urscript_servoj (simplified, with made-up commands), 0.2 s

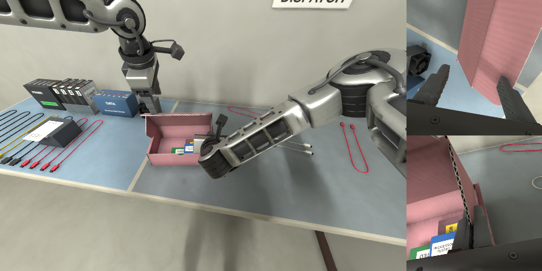R joints 95 10 -127 112 -160 84 129, 498 -27 110, 88 0 -47, -2 -100 -3, 2. L joints 125 31 -119 97 -75 72 -29, 499 141 255, 26 2 -97, -97 -3 -26, 68. Torso joints 457. Base. Head 0 45. Camera 121 0 482, 71 0 -71, 0 -100 0
right: servoj([1.6622, 0.1810, -2.2113, 1.9478, -2.7841, 1.4590, 2.2428])
right: rq_move(250)
left: servoj([2.1788, 0.5483, -2.0710, 1.7006, -1.3105, 1.2494, -0.5034])
left: rq_move(98)
set_torso([0.457])
set_base([0.000, 0.000, 0.0000])
set_head([-0.0017, 0.7830])

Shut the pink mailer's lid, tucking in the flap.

right: servoj([1.6651, 0.1826, -2.2072, 1.9494, -2.7829, 1.4552, 2.2406])
right: rq_move(254)
left: servoj([2.1415, 0.5584, -2.1060, 1.7681, -1.3816, 1.1766, -0.4270])
left: rq_move(97)
set_base([0.000, 0.000, -0.0002])
